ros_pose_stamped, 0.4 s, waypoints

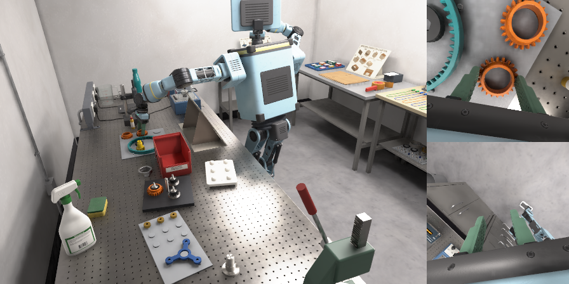R 367 -250 365, 19 -1 -98, -69 -72 -12, 41. L 200 790 33, 1 20 -98, 100 -3 0, 60. Base. Camera -1539 1306 833, 76 -45 -46, -53 -84 -5
right_pose: {position: {x: 0.3672, y: -0.2500, z: 0.3654}, orientation: {x: -0.922, y: 0.376, z: -0.089, w: 0.029}}
right_gripper: {position: 0.0413}
left_pose: {position: {x: 0.1995, y: 0.7899, z: 0.0327}, orientation: {x: -0.715, y: -0.692, z: -0.075, w: 0.069}}
left_gripper: {position: 0.0597}
base: {forward: 0.0000, left: 0.0000, turn_left: 0.000}

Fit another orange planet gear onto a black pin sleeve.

right_pose: {position: {x: 0.3672, y: -0.2501, z: 0.3654}, orientation: {x: -0.922, y: 0.376, z: -0.089, w: 0.029}}
left_pose: {position: {x: 0.1995, y: 0.7911, z: 0.0405}, orientation: {x: -0.715, y: -0.692, z: -0.075, w: 0.070}}
left_gripper: {position: 0.0436}
